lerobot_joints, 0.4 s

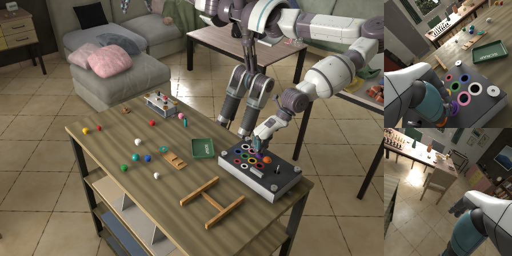R joints 114 98 -61 138 -97 99 -119, 416 -461 1312, 0 1 -100, 90 -44 -1, 119, tips 21 -14 152, 30 130 154, 6 130 155. L joints 62 103 -69 117 78 -28 14, 503 568 982, 1 0 -100, -99 15 -1, 0, tips 21 -49 151, 25 -69 154, 9 -54 87. Torso joints 518. Base. Camera 1390 1164 1862, -52 -61 -60, -76 65 0
{"right_j1.pos": 114.0, "right_j2.pos": 97.9, "right_j3.pos": -60.8, "right_j4.pos": 137.8, "right_j5.pos": -97.5, "right_j6.pos": 98.6, "right_j7.pos": -118.6, "right_grip.pos": 100, "right_thumb_x.pos": 21.3, "right_thumb_y.pos": -13.6, "right_thumb_z.pos": 151.9, "right_index_x.pos": 29.9, "right_index_y.pos": 129.6, "right_index_z.pos": 153.6, "right_middle_x.pos": 5.7, "right_middle_y.pos": 130.3, "right_middle_z.pos": 154.5, "left_j1.pos": 62.3, "left_j2.pos": 102.9, "left_j3.pos": -69.3, "left_j4.pos": 116.7, "left_j5.pos": 78.0, "left_j6.pos": -27.9, "left_j7.pos": 14.4, "left_grip.pos": 0, "left_thumb_x.pos": 20.9, "left_thumb_y.pos": -49.3, "left_thumb_z.pos": 151.5, "left_index_x.pos": 24.7, "left_index_y.pos": -69.3, "left_index_z.pos": 153.7, "left_middle_x.pos": 8.7, "left_middle_y.pos": -54.2, "left_middle_z.pos": 86.9, "t1.pos": 518.0, "forward.pos": 0.0, "left.pos": 0.0, "turn_left.pos": 0.0}

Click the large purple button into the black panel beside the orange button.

{"right_j1.pos": 114.2, "right_j2.pos": 97.8, "right_j3.pos": -60.5, "right_j4.pos": 137.8, "right_j5.pos": -97.2, "right_j6.pos": 98.9, "right_j7.pos": -118.6, "right_grip.pos": 100, "right_thumb_x.pos": 21.3, "right_thumb_y.pos": -13.5, "right_thumb_z.pos": 151.9, "right_index_x.pos": 30.0, "right_index_y.pos": 129.5, "right_index_z.pos": 153.6, "right_middle_x.pos": 5.7, "right_middle_y.pos": 130.2, "right_middle_z.pos": 154.5, "left_j1.pos": 62.2, "left_j2.pos": 103.4, "left_j3.pos": -68.8, "left_j4.pos": 117.0, "left_j5.pos": 79.0, "left_j6.pos": -28.2, "left_j7.pos": 13.8, "left_grip.pos": 0, "left_thumb_x.pos": 21.9, "left_thumb_y.pos": -55.8, "left_thumb_z.pos": 150.0, "left_index_x.pos": 25.8, "left_index_y.pos": -61.7, "left_index_z.pos": 151.4, "left_middle_x.pos": 8.7, "left_middle_y.pos": -54.2, "left_middle_z.pos": 85.7, "t1.pos": 516.7, "forward.pos": 0.2, "left.pos": 0.0, "turn_left.pos": 0.0}
